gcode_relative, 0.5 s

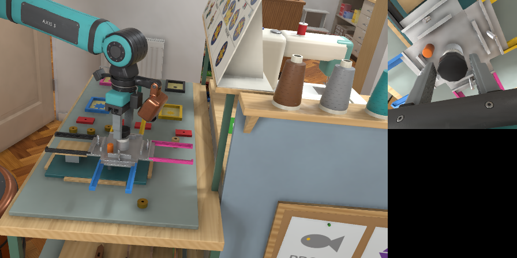R 687 -413 127, 0 0 -100, 49 87 0, 49. Camera 641 -1324 620, 22 86 -46, 97 -19 11

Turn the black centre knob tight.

G91 G1 X0.2 Y0.4 Z0.1 A0.2 B-0.1 C58.7 S49.0
